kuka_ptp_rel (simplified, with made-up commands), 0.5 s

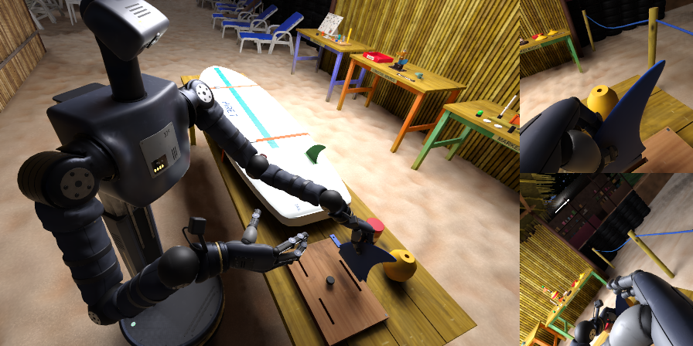R joints 13 13 -2 132 -127 62 -111, 489 -70 453, 15 98 -10, 99 -15 -1, 96, tips 15 -12 123, 21 106 124, 4 106 125, -13 107 122, -28 104 102. L joints 40 12 -26 69 2 -59 67, 738 185 174, 31 -30 -90, -80 -59 -8, 2, tips 16 -38 124, 21 -56 126, 4 -54 125, -12 -50 121, -27 -51 109. Torso joints 785. Base. Camera 555 -428 895, -25 73 -64, 91 40 9

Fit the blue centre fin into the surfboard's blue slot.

R: PTP_REL {A1 -0.11, A2 0.08, A3 0.13, A4 -0.13, A5 0.25, A6 -0.14, A7 -0.19}
L: PTP_REL {A1 -11.09, A2 13.50, A3 4.80, A4 25.69, A5 4.97, A6 -10.18, A7 -3.08}
L: GRIP(0.3)
L: SET_ring({ring_x -0.5, ring_y -1.6, ring_z 0.2})
